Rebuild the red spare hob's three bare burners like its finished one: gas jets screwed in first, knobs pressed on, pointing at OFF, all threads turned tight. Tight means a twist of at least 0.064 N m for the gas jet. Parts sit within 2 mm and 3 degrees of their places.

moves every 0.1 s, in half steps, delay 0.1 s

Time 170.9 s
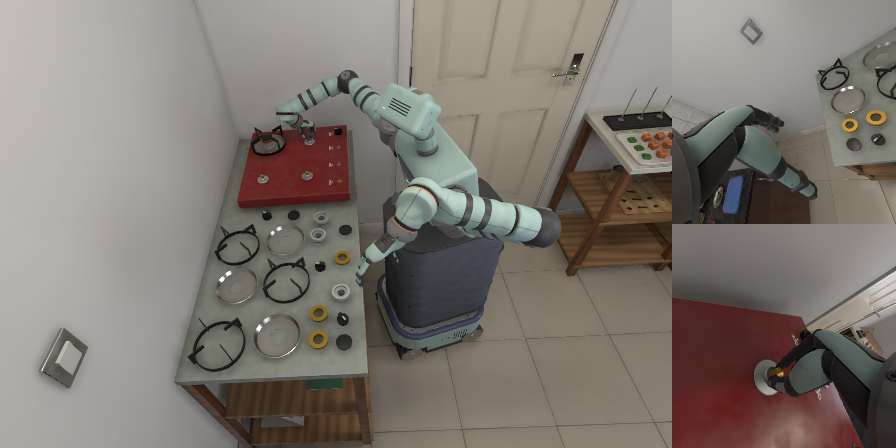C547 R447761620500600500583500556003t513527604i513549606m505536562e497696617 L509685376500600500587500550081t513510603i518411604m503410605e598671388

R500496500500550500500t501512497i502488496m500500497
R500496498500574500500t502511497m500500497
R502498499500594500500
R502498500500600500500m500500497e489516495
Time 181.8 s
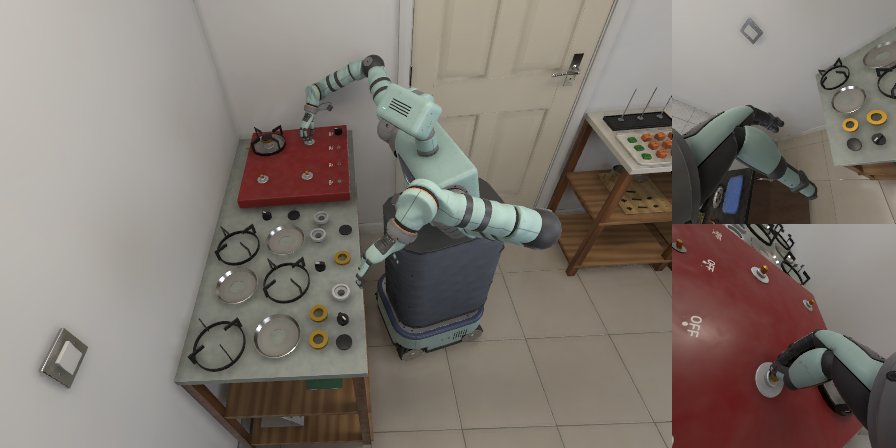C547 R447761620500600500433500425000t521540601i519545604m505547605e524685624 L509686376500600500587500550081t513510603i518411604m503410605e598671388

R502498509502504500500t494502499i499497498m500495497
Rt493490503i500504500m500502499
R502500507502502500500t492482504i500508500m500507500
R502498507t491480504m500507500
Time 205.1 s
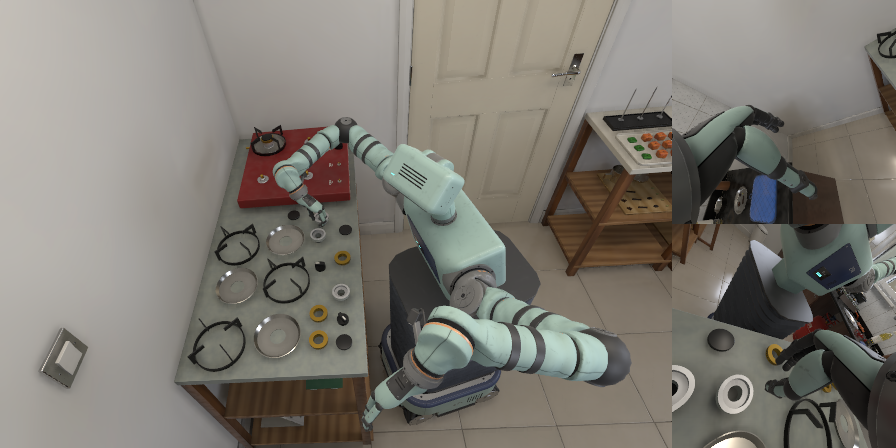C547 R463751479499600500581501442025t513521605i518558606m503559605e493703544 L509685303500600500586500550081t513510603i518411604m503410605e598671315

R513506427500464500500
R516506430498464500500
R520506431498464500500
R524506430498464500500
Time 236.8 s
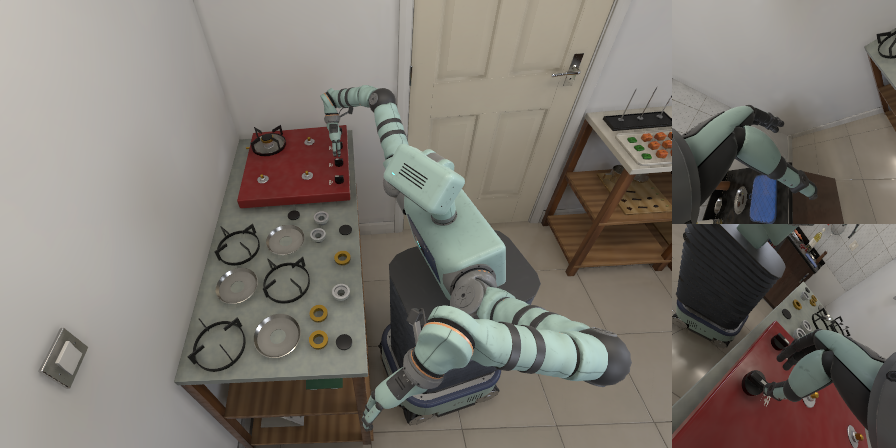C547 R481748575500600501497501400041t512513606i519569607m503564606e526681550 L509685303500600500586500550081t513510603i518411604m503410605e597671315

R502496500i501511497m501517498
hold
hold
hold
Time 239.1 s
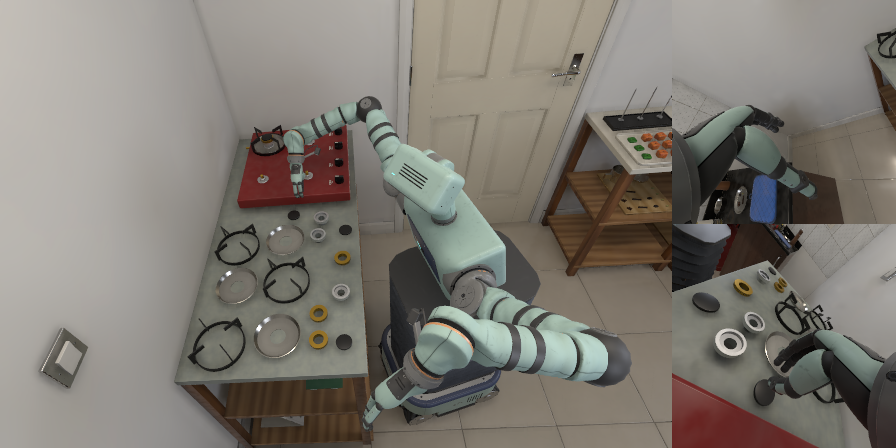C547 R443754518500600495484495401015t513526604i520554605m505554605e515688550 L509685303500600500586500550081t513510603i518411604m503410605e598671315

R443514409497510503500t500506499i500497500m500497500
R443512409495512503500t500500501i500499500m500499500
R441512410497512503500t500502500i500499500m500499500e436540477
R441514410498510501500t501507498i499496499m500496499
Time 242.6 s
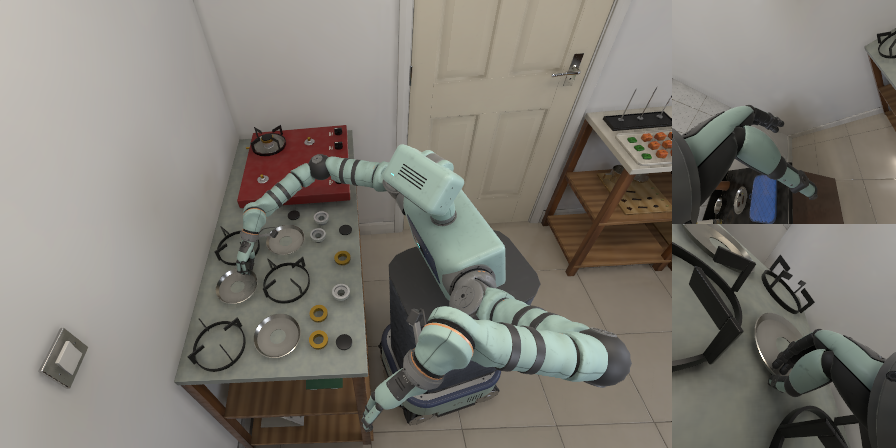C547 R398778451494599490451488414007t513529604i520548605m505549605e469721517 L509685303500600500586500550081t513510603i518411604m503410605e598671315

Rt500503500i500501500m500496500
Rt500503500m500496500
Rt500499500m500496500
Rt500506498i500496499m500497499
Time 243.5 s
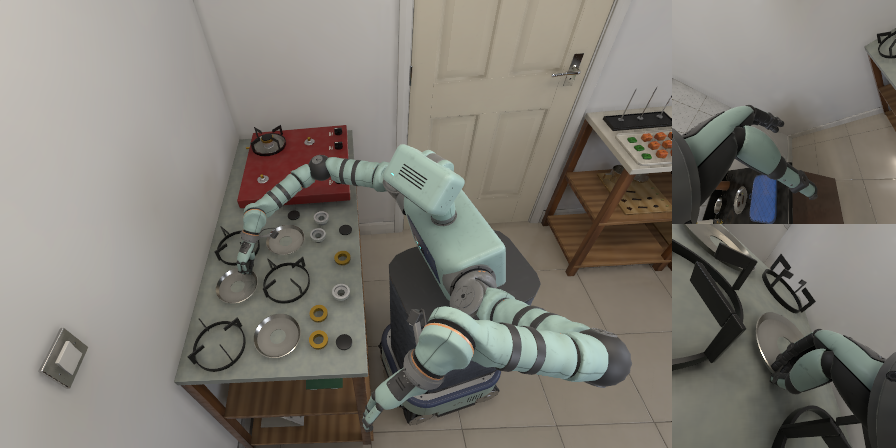C547 R398779451494599489451488414000t513532604i520545604m505545604e469722517 L509685303500600500586500550081t513510603i518411604m503410605e598671315

R502498500
R502488500
R500476498
R500458494
R497444489
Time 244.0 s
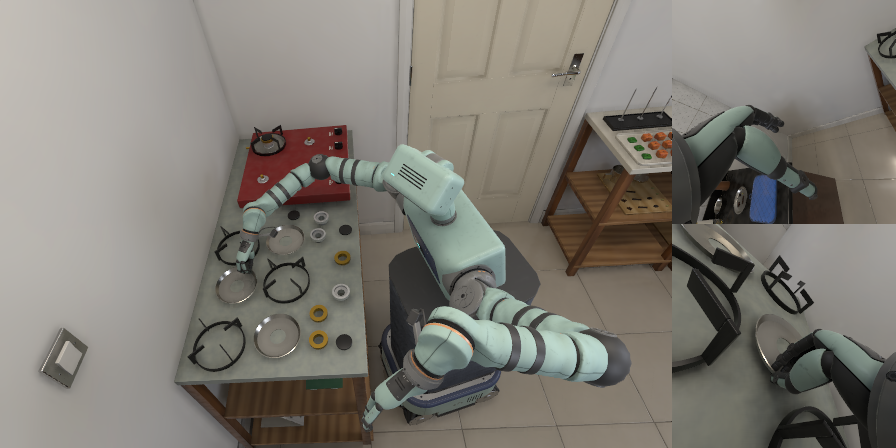C547 R398776450494599489451488414000t513533604i519545605m505545604e469720517 L509685303500600500586500550081t513510603i518411604m503410605e598671315

R492436483
R488434476
R482438466t502516493i498490496
R479444460
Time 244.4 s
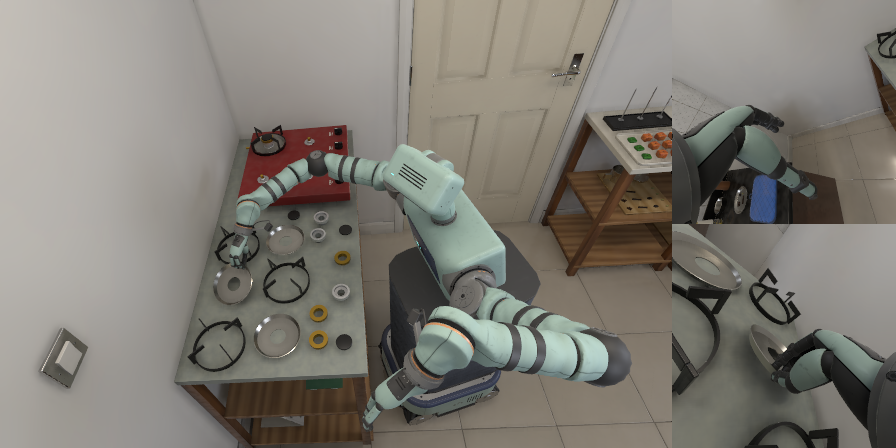C547 R396764447494599490451488414000t513535603i520545605m505544604e467714515 L509685303500600500586500550081t513510603i518411604m503410605e598671315

R478446457
R478444459
R487432472
R496418491t501514494i498489494m500491495
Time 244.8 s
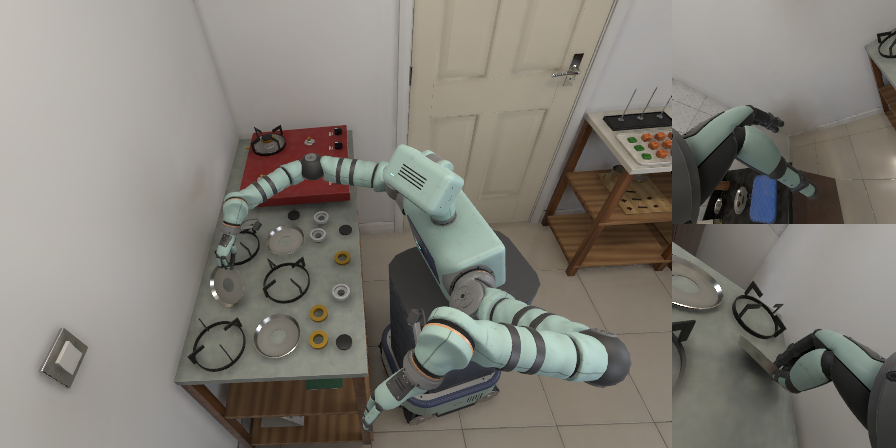C547 R391752437495599490451489414000t513536603i520546605m505545605e463710504 L509686303500600500586500550081t513510603i518411604m503410605e598671315

R506406510500502502500
R516400527
R526414550
R535434573
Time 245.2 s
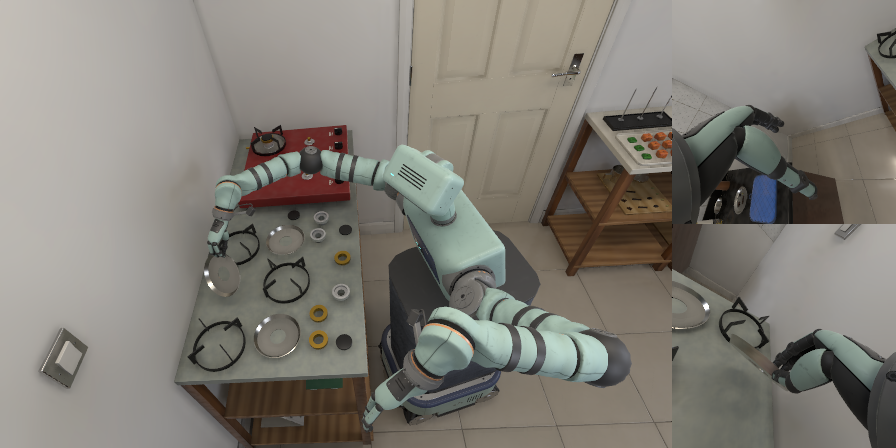C547 R391733438494599490450488414000t513536602i521545604m506546605e464700504 L509685303500600500586500550081t513510603i518411604m503410605e598671315

R543462590
R549486597t502513495i496490496m498489494
R550496602
R548498601
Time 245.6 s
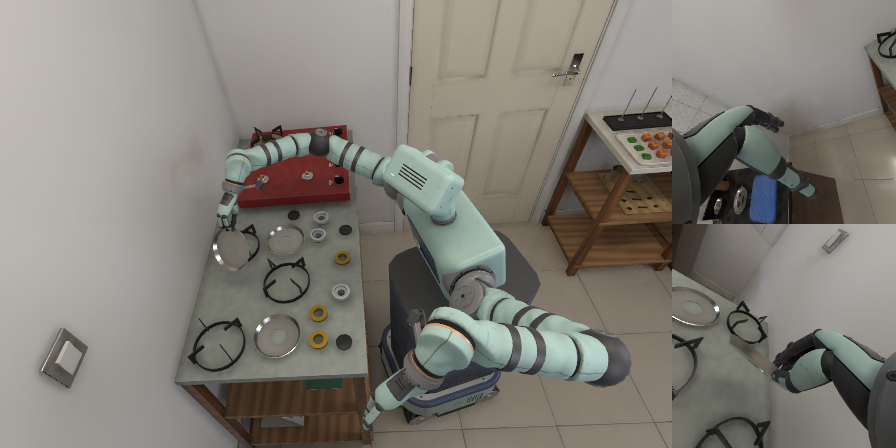C547 R400724456493599490450488414000t513536603i520545605m505546605e473695521 L509685303500600500586500550081t513510603i518411604m503410605e598671315

R548500601500502500500i498488495
R551500600500506498500
R551498600499506498500
R548498601500504498500
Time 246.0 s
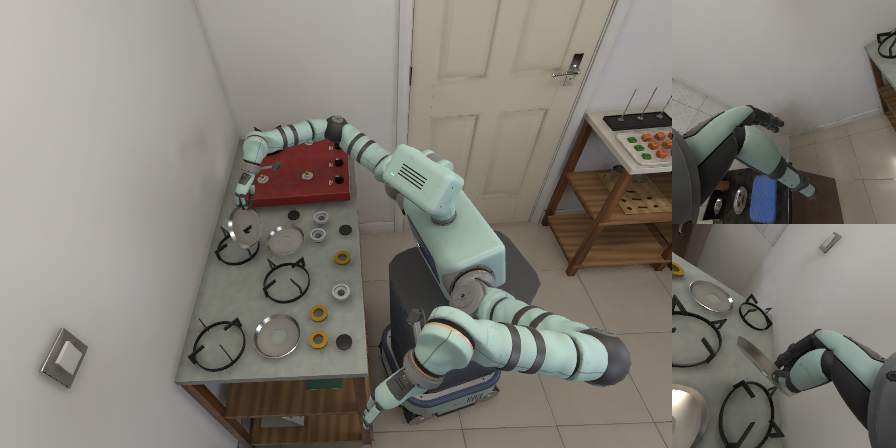C547 R410724478493599490448488415000t512536603i519546605m503545605e487694537 L509685303500600500586500550081t513510603i518411604m503410605e598671315

R548500601500506498500
R551500600500508500500
R551498600500508500500
R549498599500508498500
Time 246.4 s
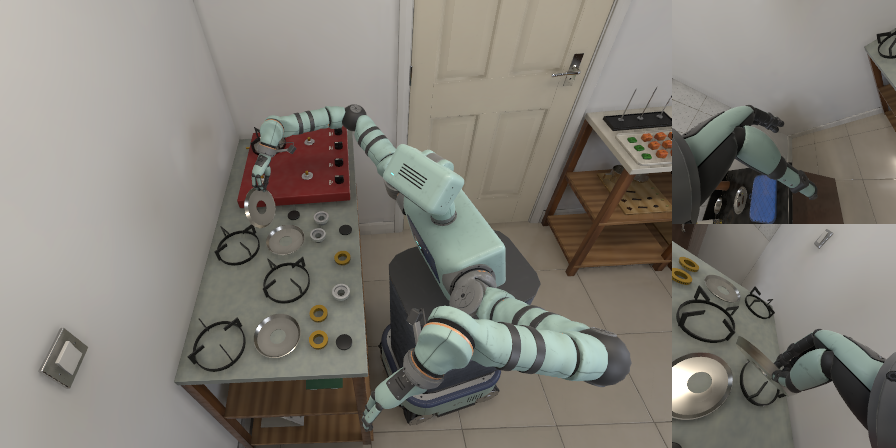C547 R420724501492599490444487418000t512536603i519546605m503545605e504692547 L509685303500600500586500550081t513510603i518411604m503410605e598671315

R549498599500508498500
R549498599500510500500
R549498599500510500500e553496512
R549496597500508498500t502512495i498487494e546498508
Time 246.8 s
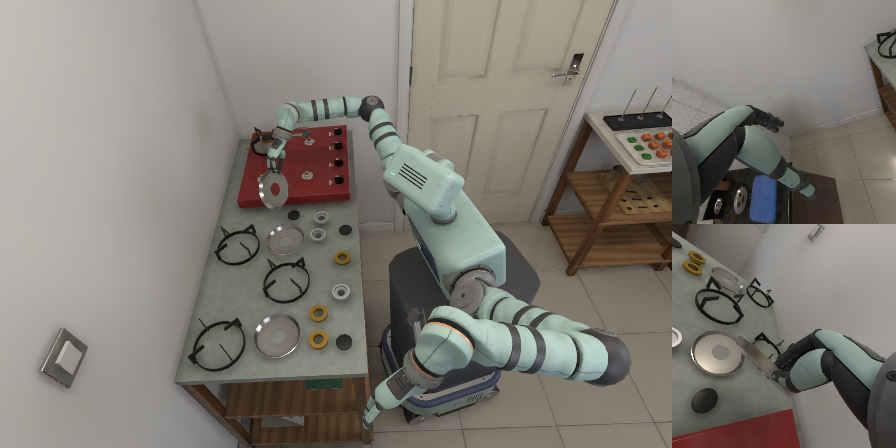C547 R430724523492599490439487422000t512536603i519546605m503545605e519687551 L509685303500600500586500550081t513510603i518411604m503410605e598671315

R549498597502508499500e538494504
R549500597502510499500
R546506593500510500500
R543520583500508500500
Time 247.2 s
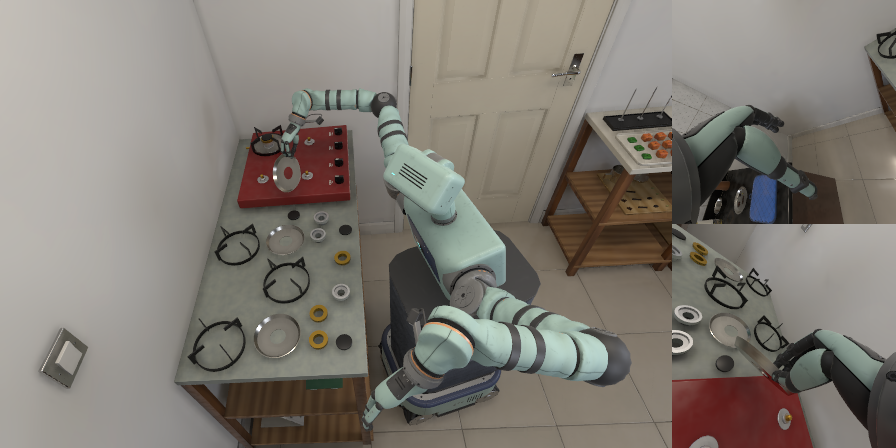C547 R441724545492599491433488427000t512535603i520545605m503545605e529686552 L509685303500600500586500550081t513510603i518411604m503410605e597671315

R534544558500506498500
R526560534
R528556526502500500500
R534546529
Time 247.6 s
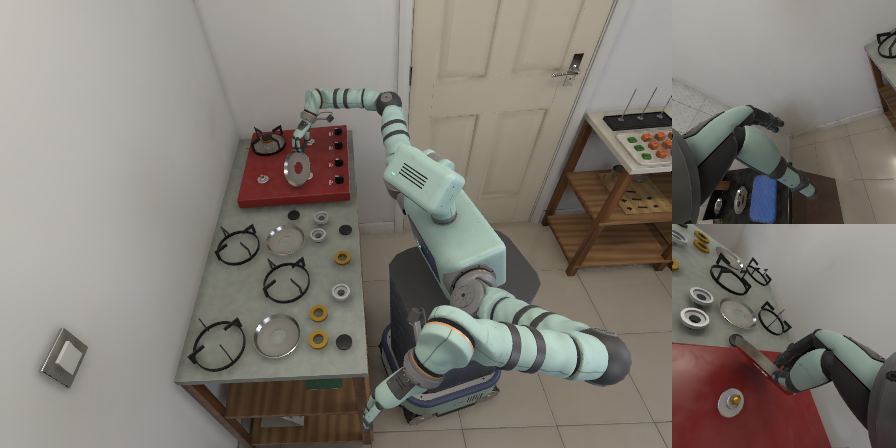C547 R448734559492599491430488430000t512535603i520545605m503545605e532687553 L509685303500600500586500550081t513510603i518411604m503410605e597671315

R537540532e511512505
R537542532
R532548529
R526552525
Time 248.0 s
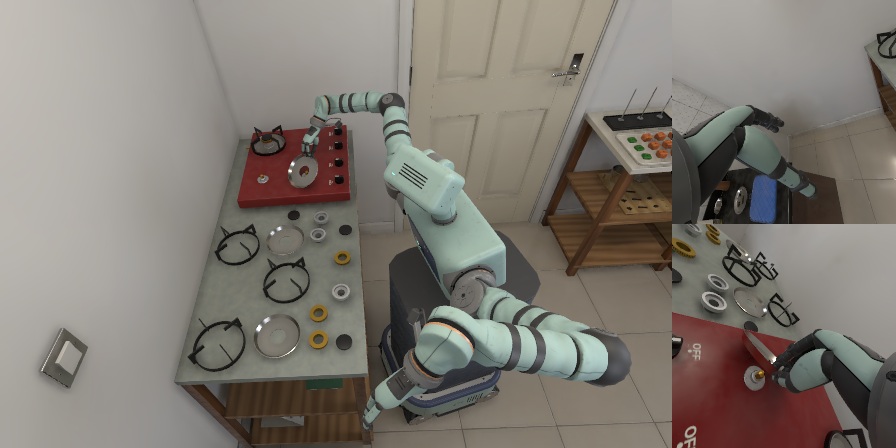C547 R455745566491599491430487430000t512534603i520544605m503544604e535689553 L509685303500600500586500550081t513510603i518411604m503410605e597671315

R522552518
R515548512t501516494m501493496
R510538509
R507524504t501518492i498491495
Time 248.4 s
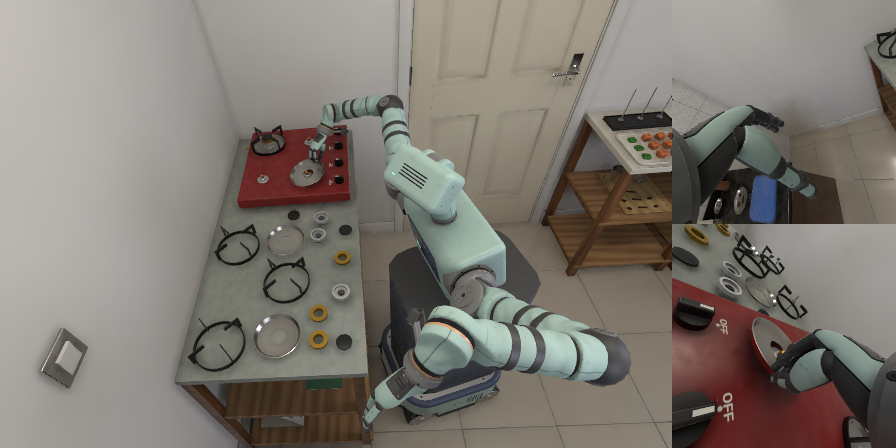C547 R460757571491599491430487430000t512532604i519543604m504543604e533691554 L509685303500600500586500550081t513510603i518411604m503410605e597671315

R506510501
Rt502519492i498492496m500495498
hold
hold
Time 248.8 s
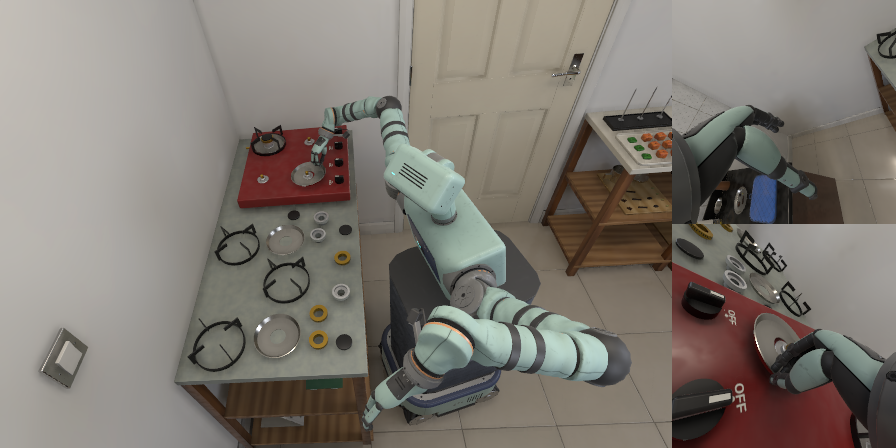C547 R461761572491599491430487430000t512531604i519542604m505543603e532692554 L509685303500600500586500550081t513510603i518411604m503410605e597671315

hold
hold
R500498498
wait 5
R498498501500494498500
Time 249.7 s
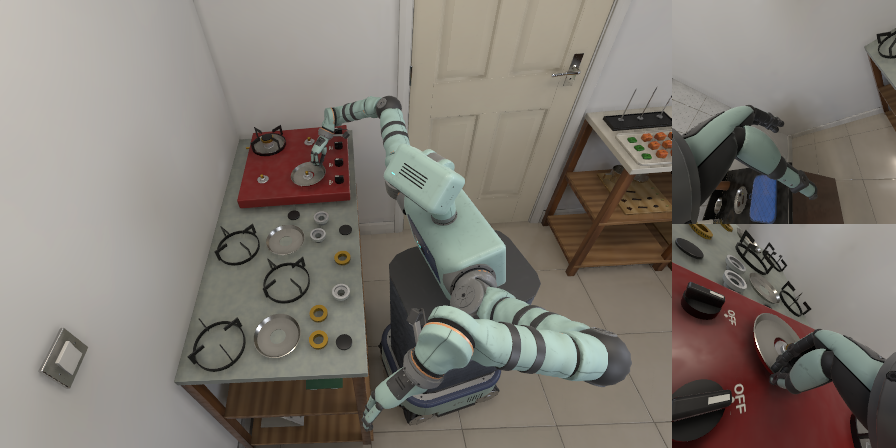C547 R460761571491599491430488430000t512531604i519542604m505543604e532692554 L509685303500600500586500550081t513510603i518411604m503410605e597671315

R493498504500490498500
R490498506500488500500
R493496504500488500500
R497496503
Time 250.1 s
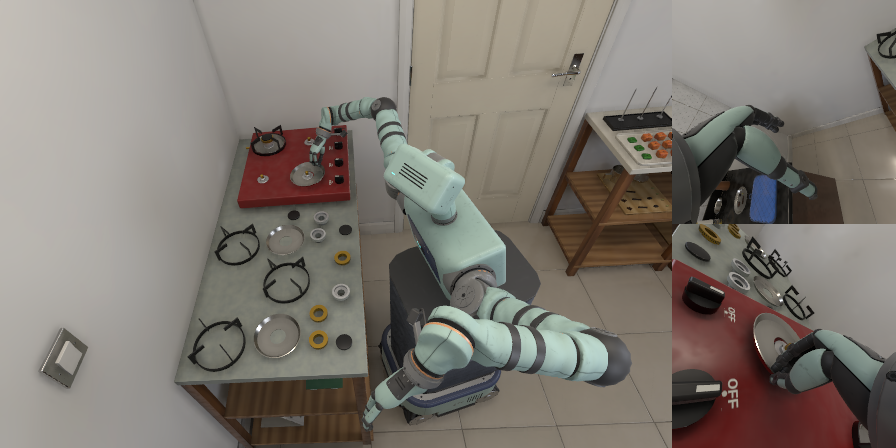C547 R459761572492599490436488425000t512531604i519542604m505543604e528693554 L509685303500600500586500550081t513510603i518411604m503410605e597671315

hold
hold
hold
Rt501520491m500496498
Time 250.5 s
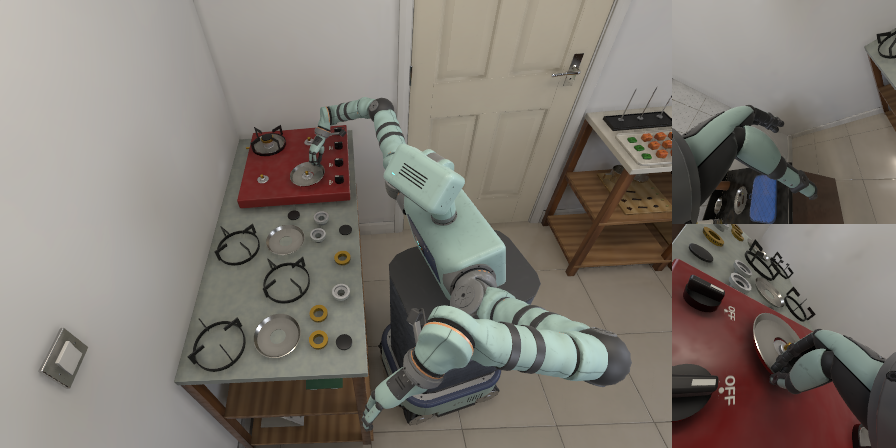C547 R458761573492599490437488424000t512531604i519542604m505543604e526693554 L509685303500600500586500550081t513510603i518411604m503410605e597671315

hold
hold
hold
hold
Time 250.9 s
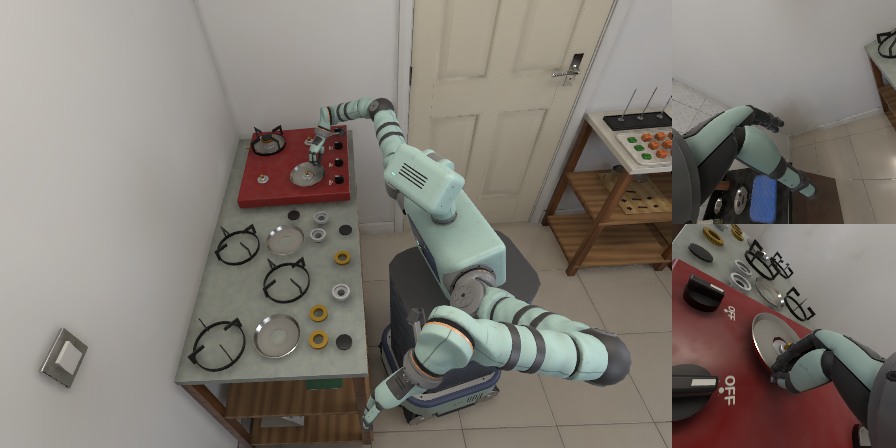C547 R458761573492599490437488424000t512532604i519542604m506544604e526693554 L509685303500600500586500550081t513510603i518411604m503410605e597671315

R497496503500490500500
R492496506500484500500
R493498504500490500500
R498498501502496500500
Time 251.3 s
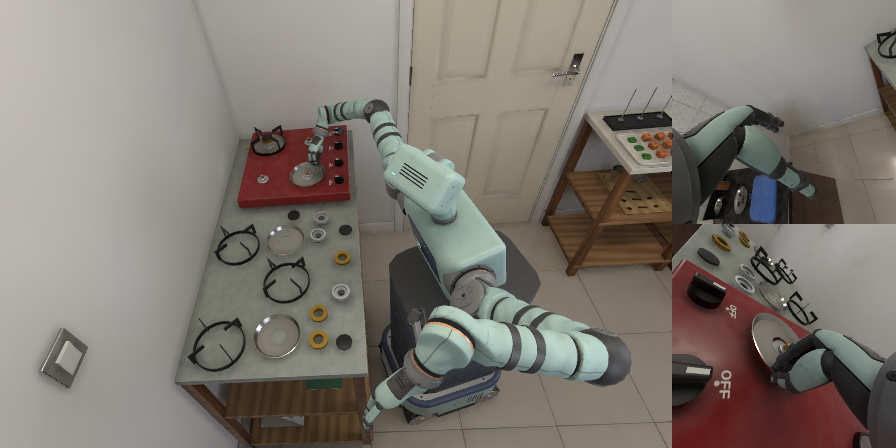C547 R457761574493599489442487419000t512532604i519542604m506544604e522694554 L509685303500600500586500550081t513510603i518411604m503410605e597671315

hold
R504496499
hold
hold
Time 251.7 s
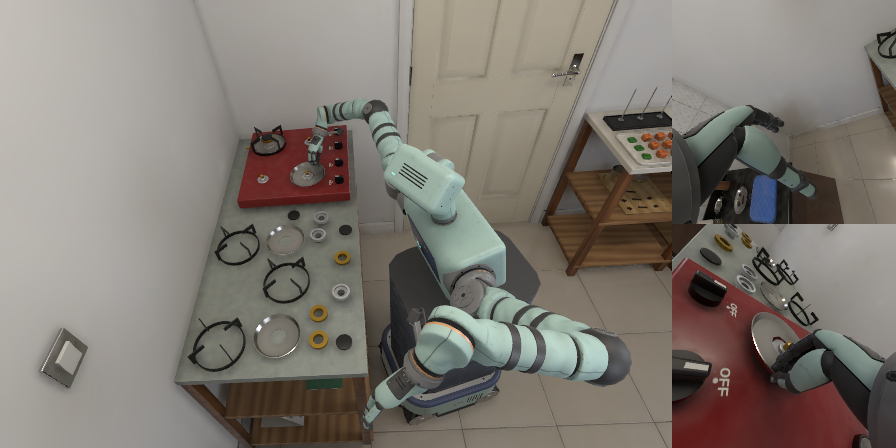C547 R457761574492599490443487419000t512532604i519542604m506544604e521694553 L509685303500600500586500550081t513510603i518411604m503410605e597671315

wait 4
Rt503519492i498493497
hold
hold
R500496502500494498500
R495496505500486498500
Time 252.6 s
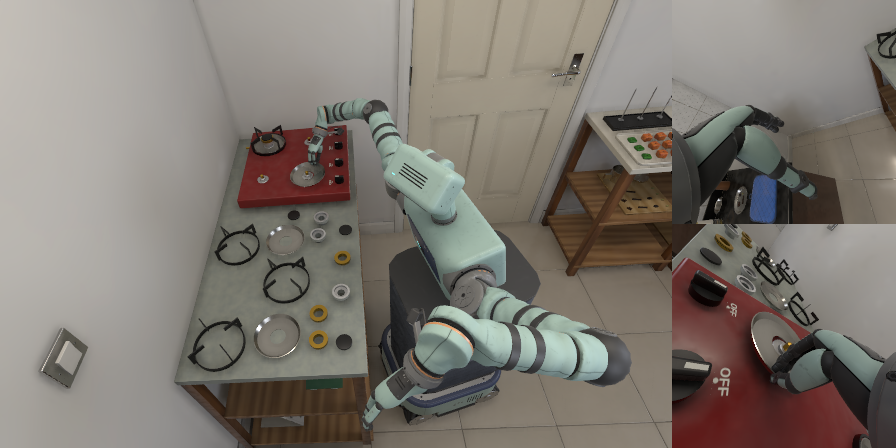C547 R457761574492599490443487419000t512532604i518543604m506545604e521694553 L509685303500600500586500550081t513510603i518411604m503410605e597671315

R492498506500484500500
R495498505500486500500
hold
R502496500502498500500
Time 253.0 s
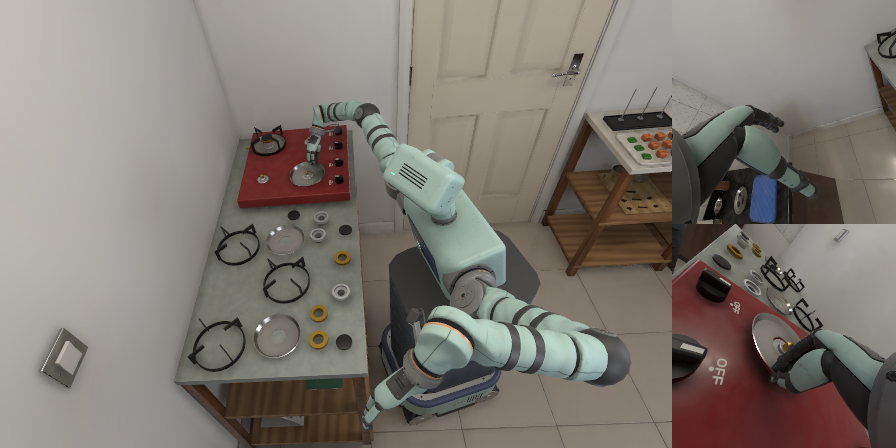C547 R455761575494599489452487413000t512532604i518543604m506545604e513696552 L509685303500600500586500550081t513510603i518411604m503410605e597671315

hold
hold
hold
hold
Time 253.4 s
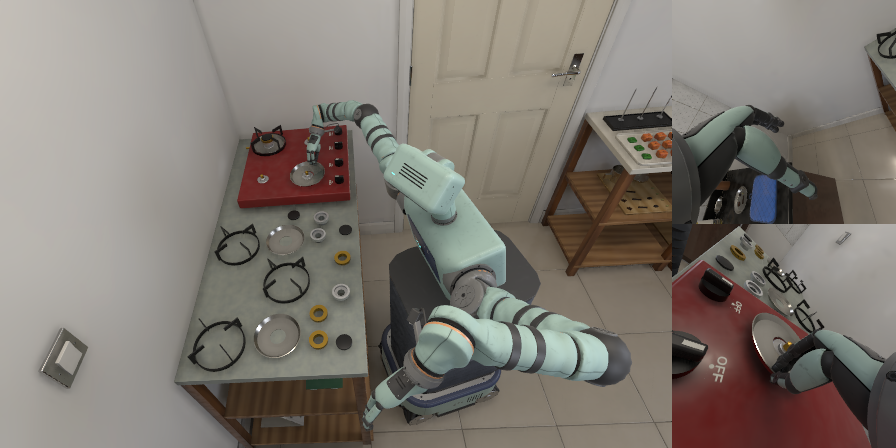C547 R455761575494599489453488413000t512532604i518543604m506545604e512696552 L509685303500600500586500550081t513510603i518411604m503410605e598671315

hold
hold
hold
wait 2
R497498503500490500500
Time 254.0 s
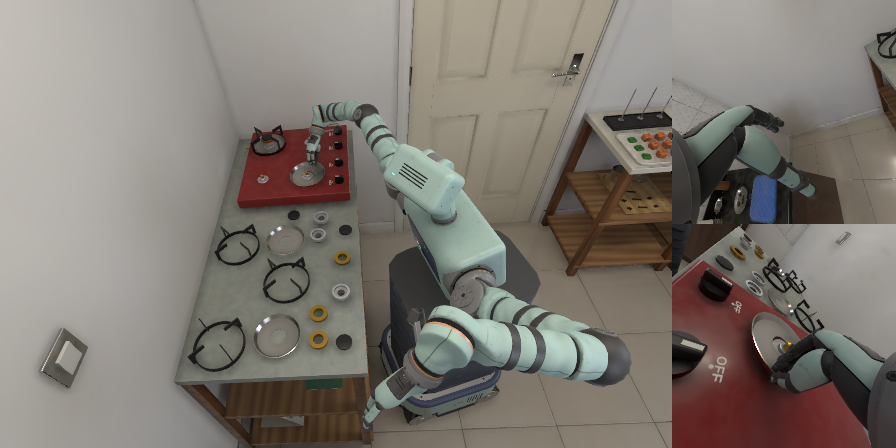C547 R455761575494599489453488413000t512532604i518543604m506545604e512696552 L509685303500600500586500550081t513510603i518411604m503410605e597671315

R493502504500484500500
R495508503502488499500
R500510502e487516501
hold
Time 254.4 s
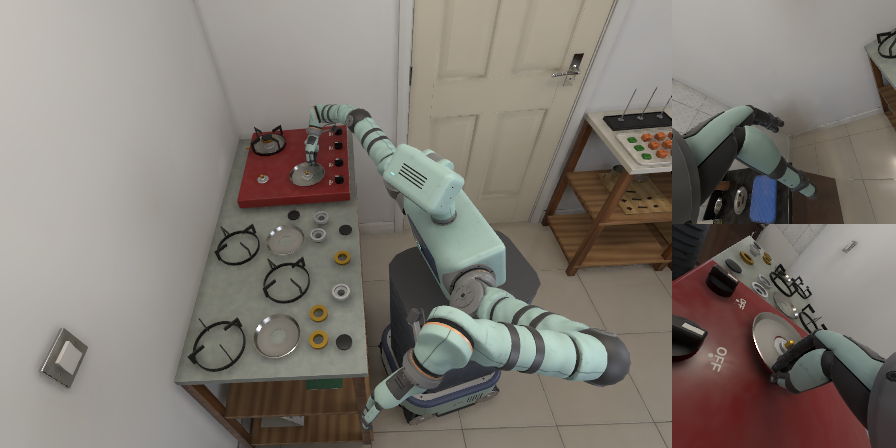C547 R454762576495599489460488409000t512532604i518543604m506545604e506699550 L508685303500600500586500550081t513510603i518411604m503410605e597671315

hold
hold
hold
R502498499500500500500
hold
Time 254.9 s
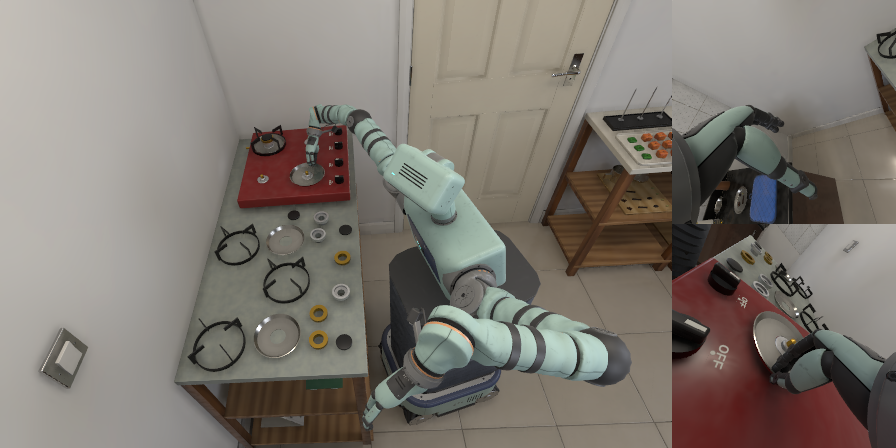C547 R454763576495599489460488409000t512532604i518543604m506545604e506700550 L509685303500600500586500550081t513510603i518411604m503410605e598671315

hold
R502496500
hold
hold
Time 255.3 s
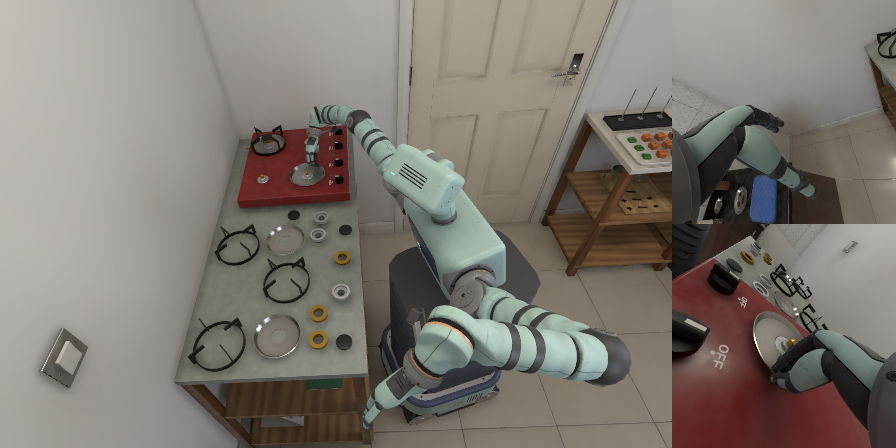C547 R454763576495599488460487409000t512532604i518543604m506545604e506700550 L509685303500600500586500550081t513510603i518411604m503410605e598671315

Rt502516494i500495498m499496499
Rt500505498i500498499m500498499
Rt500499500i500501500m500501500
Rt500499500m500502500
Rt500499500i500502500m500503500
Rt500498500i500503500m500503500
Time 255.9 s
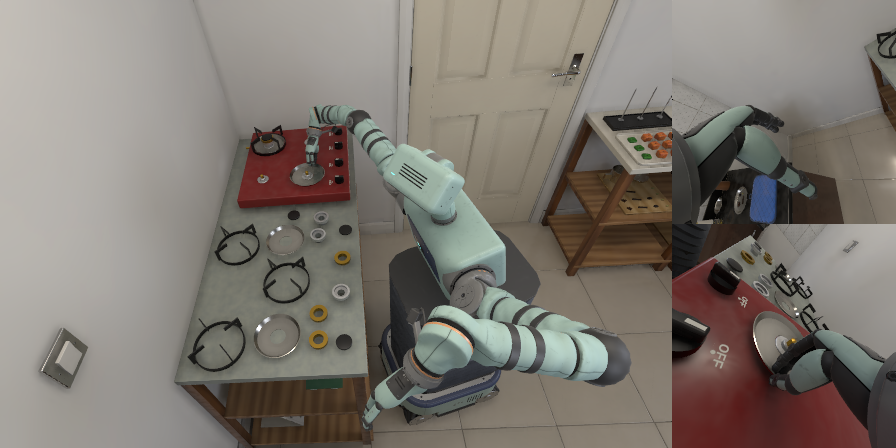C547 R454763576495599489460488409003t512529605i518544604m506546604e505700550 L509685303500600500586500550081t513510603i518411604m503410605e598671315

Rt500495499i500507500m500506500
Rt501495500i500508501m500507501
Ri501507501
hold
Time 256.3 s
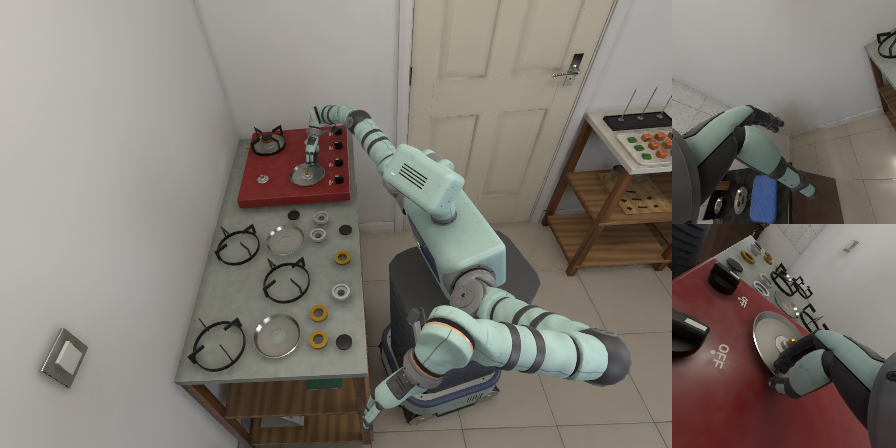C547 R454763576495599489460488409015t512525604i519552605m506553605e505700550 L509685303500600500586500550081t513510603i518411604m503410605e598671315

hold
hold
R502494499
R502484499
R502470499t500497500i501503500m500504500
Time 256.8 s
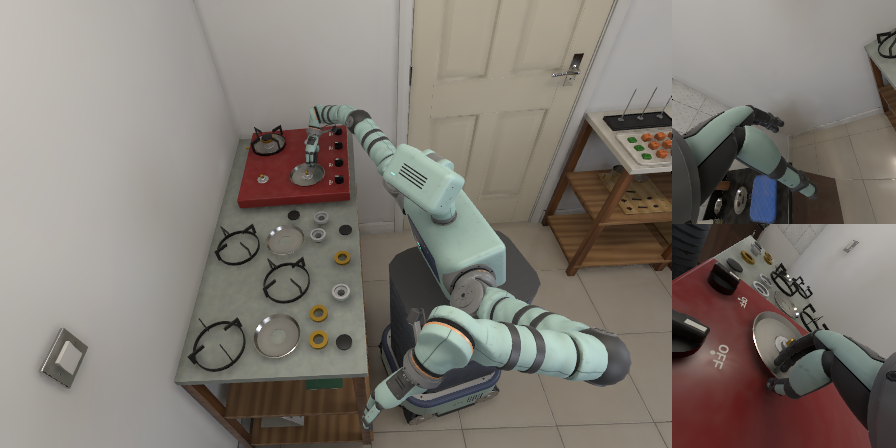C547 R454763576496599489460488409018t513524604i519554605m506554605e506700550 L509685303500600500586500550081t513510603i518411604m503410605e598671315

R502456492502496500500t500492500i501509500m500509500
R503448482502492500500t500487500i500514500m499514500
R505454456500488500500t500484500i500517500m499516500
R506468427502486499500t500482500i500517500m500517500
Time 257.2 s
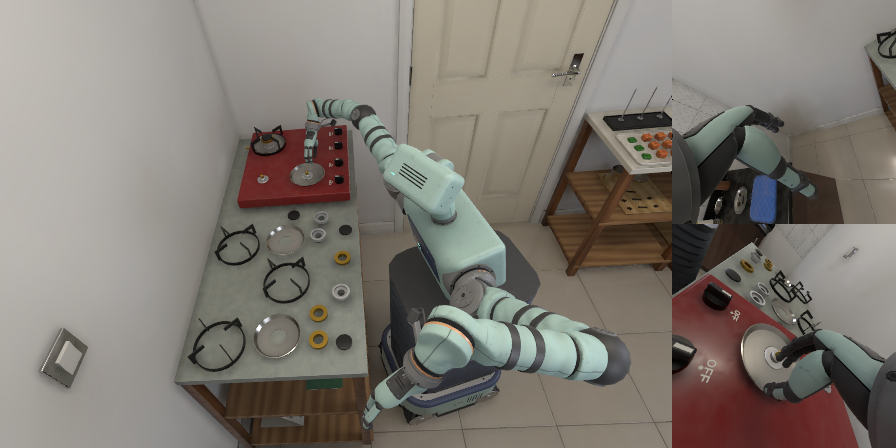C547 R454754573496599490464489407038t513514605i520565605m505565605e510696551 L509685303500600500586500550081t513510603i518411604m503410605e598671315

R507486409504484499500t500486500i500513500m500513500
R507502401502482499500
R506510396500478498500
R507512394500476500500
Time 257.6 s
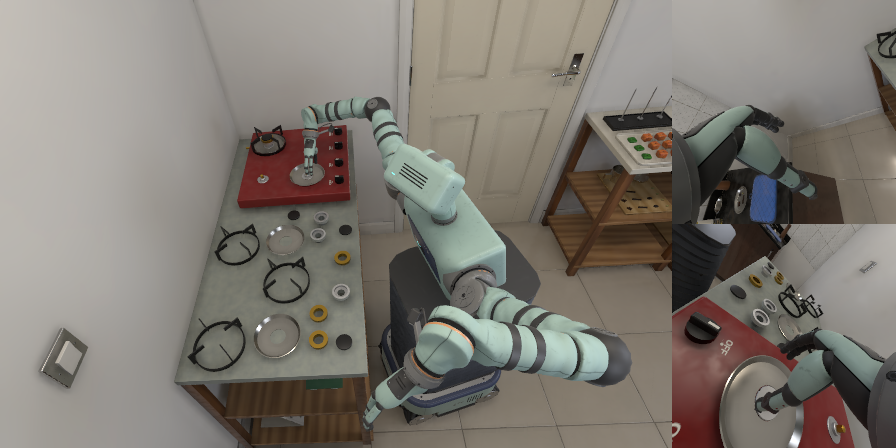C547 R455752553498600493476492403070t513498605i520581605m505580605e522691553 L509685303500600500586500550081t513510603i518411604m503410605e597671315

R508512397502474500500
R508510397502472499500
R509512395502470499500
R507514394502468499500
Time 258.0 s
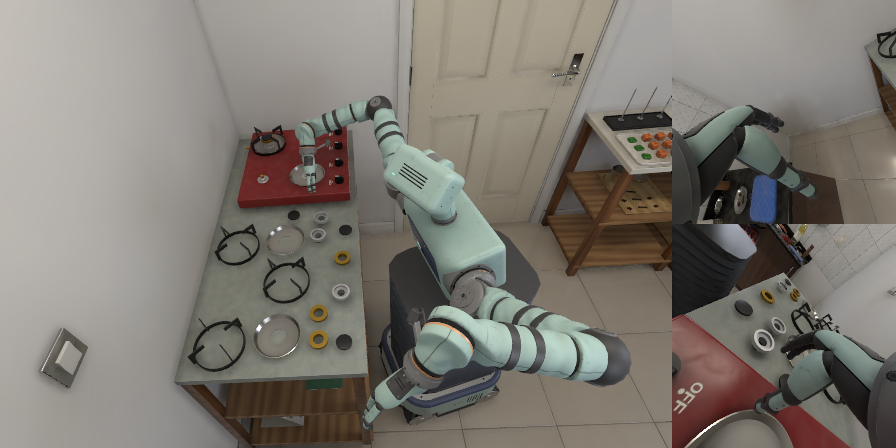C547 R457755531500600495497495400071t513498605i520581605m505581605e524690553 L509685303500600500586500550081t513510603i518411604m503410605e597671315

R506512396500468500500
R508512397500466500500
R509512399502466500500
R508512403502466500500
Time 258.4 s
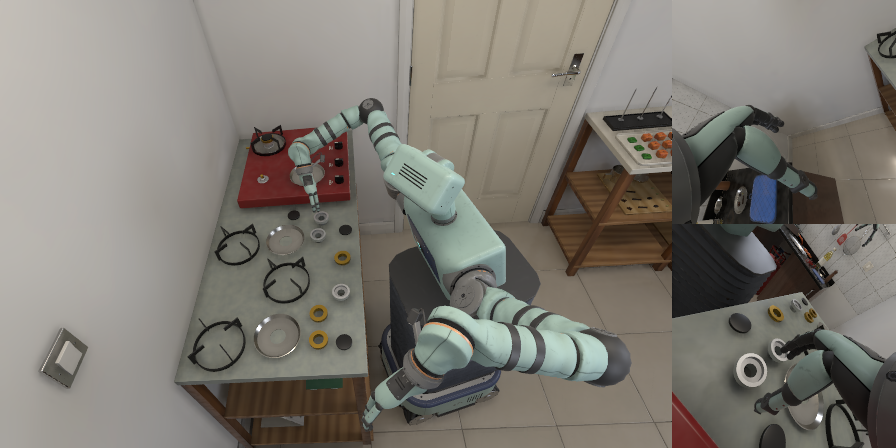C547 R458759508501600498522498402071t513498605i520581605m505581605e516691552 L509685303500600500586500550081t513510603i518411604m503410605e597671315

R508510411502468500500
R508510421502472500500
R506514437502476500500
R506518454500482500500
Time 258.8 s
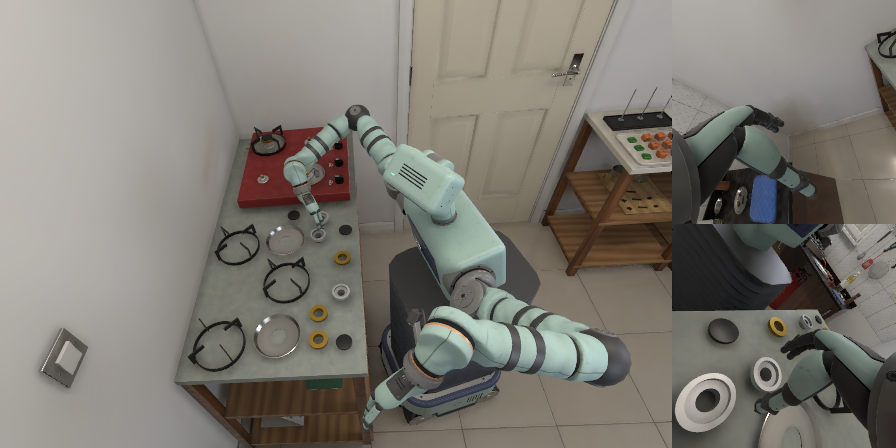C547 R459762489500600500544500410071t513498605i520581605m505581605e504694548 L509685303500600500586500550081t513510603i518411604m503410605e598671315

R504518476500490502500e471504484
R503516495500496502500
R502508499
R502502500
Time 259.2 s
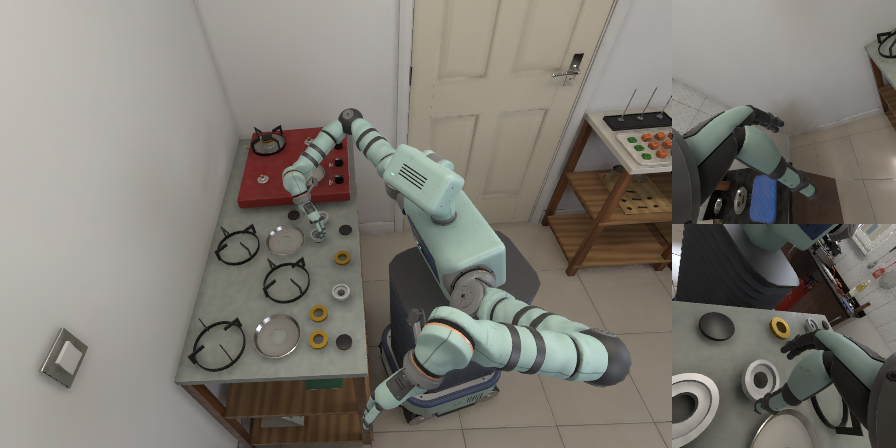C547 R460766484500600501550501414071t513498605i520581605m505581605e498695545 L509685303500600500586500550081t513510603i518411604m503410605e598671315

hold
hold
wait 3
R502508500
R501518502
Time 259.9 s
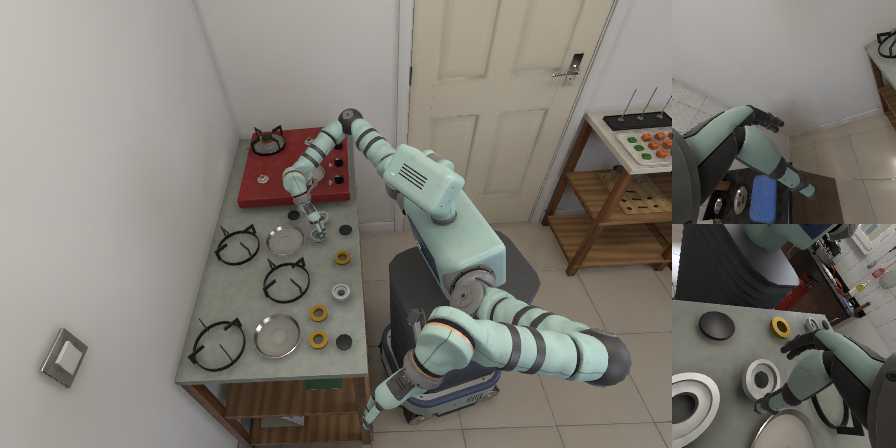C547 R460766484500600500550500414071t513498605i520581605m505581605e498695545 L509685303500600500586500550081t513510603i518411604m503410605e598671315

R501526502
R502528500t500502500i500497500m500497500
R500524500t500504500i500495500m500495500
R502516500t500504500i500495500m500495500
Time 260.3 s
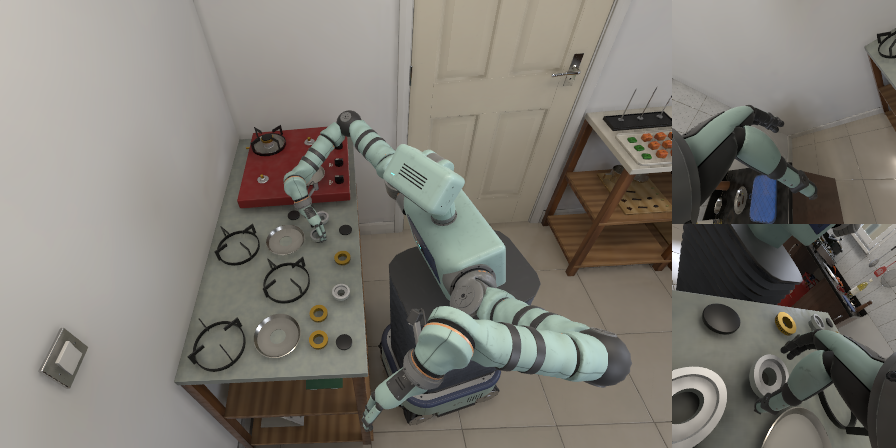C547 R460772485500600500550500414070t513498605i520580605m505580605e496697544 L509685303500600500586500550081t513510603i518411604m503410605e598671315

R502506500t500504500i500495500m500495500
Rt500504500i500495500m500495500
Rt500504500i500495500m500495500
Rt500504500i500495500m500495500
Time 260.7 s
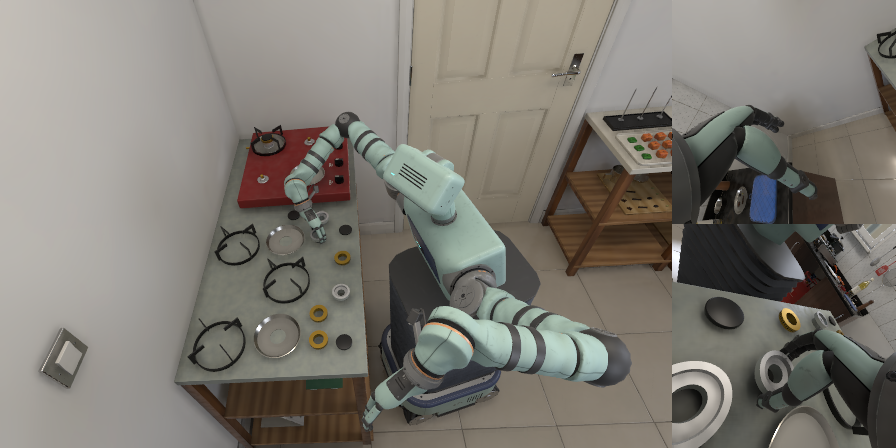C547 R460775485500600500550500414058t513503605i520573605m505574605e496698544 L509685303500600500586500550081t513510603i518411604m503410605e598671315

Rt500504500i500499500m500495500
Rt499500500m501500500
Rt500509500i500495500m500496499
Rt501519498i499490499m500492498
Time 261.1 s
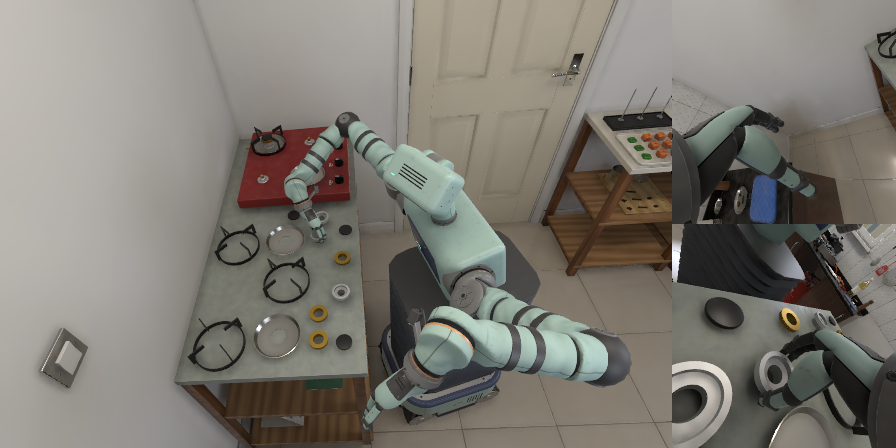C547 R460775485500600500550500414054t513504605i520571605m506571605e496698544 L509685303500600500586500550081t513510603i518411604m503410605e598671315

Rt502526497i499487499m499488498
hold
R502494500t502526496i499486499m500487498
R502484500498502500500m500487497
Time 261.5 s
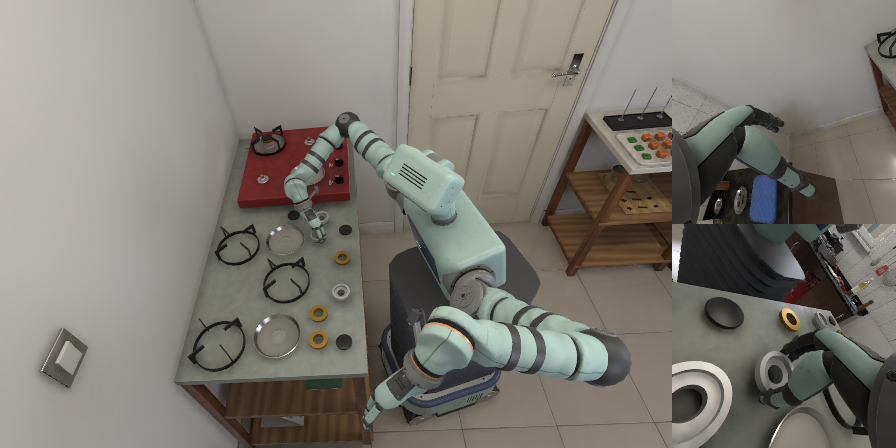C547 R460775485500600500550500414050t513507605i520570605m505569605e496698544 L509685303500600500586500550081t513510603i518411604m503410605e598671315

R502472500498504500500t501526496
R500456508500510500500
R499446518500518500500
R495446542500524500500
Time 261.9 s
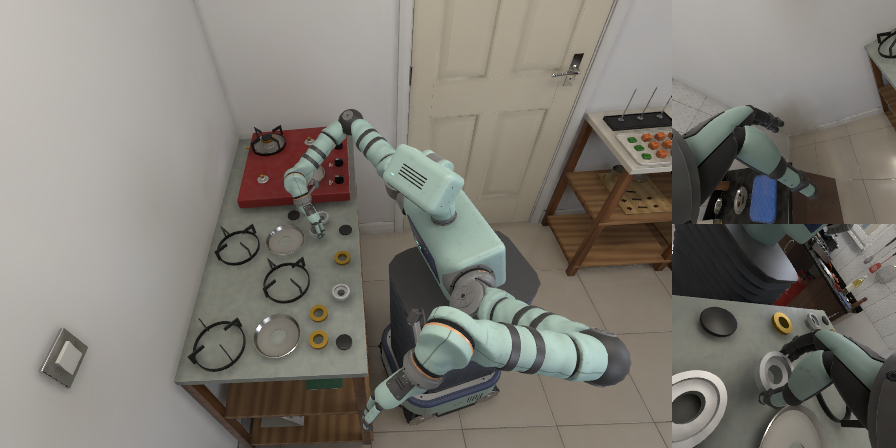C547 R459768486500600500545500411050t513507605i521569606m505569605e498696546 L509685303500600500586500550081t513510603i518411604m503410605e598671315

R489452567500528500500
R487464583500532500500
R487474592500534500500
R487478590500534500500
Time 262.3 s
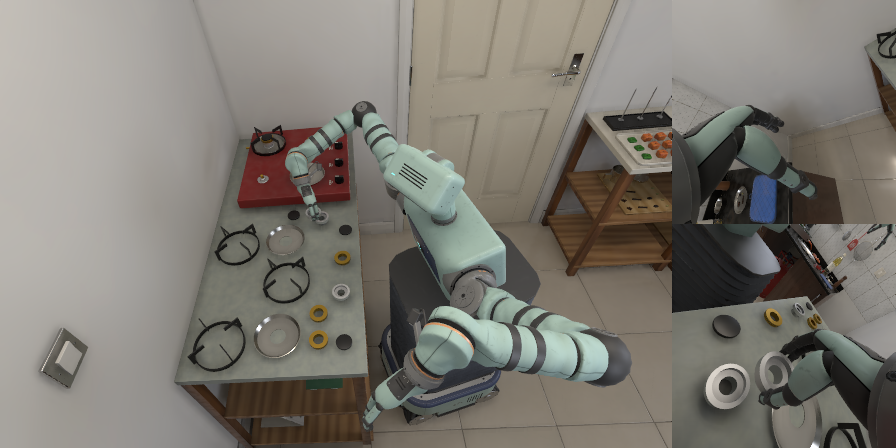C547 R457759501500600500523500403050t513507605i521569606m505569605e510692550 L509685303500600500586500550081t513510603i518411604m503410605e598671315

R491478584502534500500
R492478580502534500500
R491478582500534500500
R490476588500536500500e523502506
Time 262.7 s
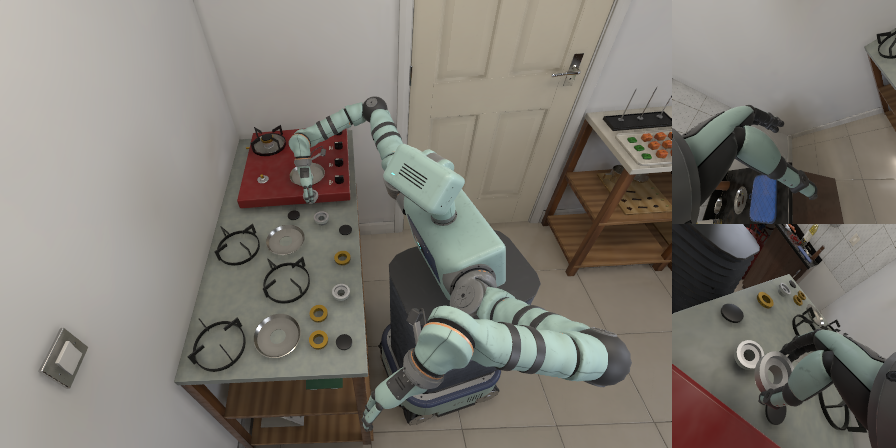C547 R454754520500600499497499400050t513507605i521569606m505569605e520690552 L509685303500600500586500550081t513510603i518411604m503410605e598671315

R489476592502536500500
R488476594502534500500
R488478594502532499500
R487478590500530500500
